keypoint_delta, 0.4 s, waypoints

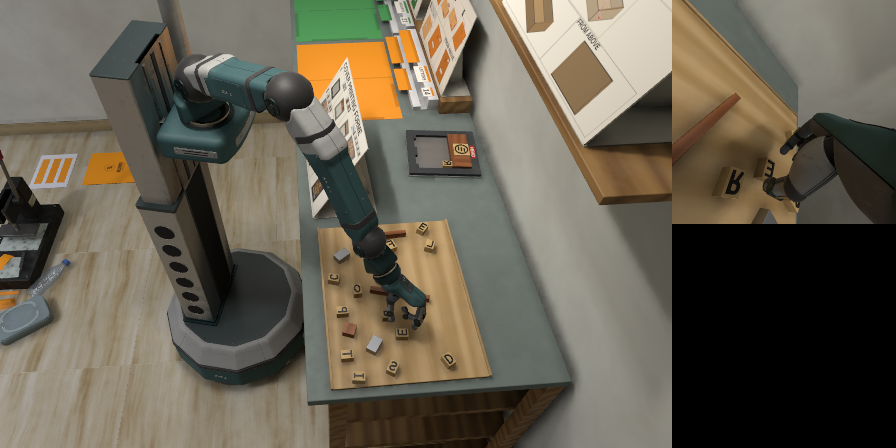R 168 1109 609, -10 95 -29, 94 -1 -34, 26, tips 15 18 124, 15 75 126, 6 43 74. Base. Camera 1172, 0 77 63, 100 0 0

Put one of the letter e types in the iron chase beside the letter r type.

R490530542514461408528462437t500500500i500500500m500500499 B500500500
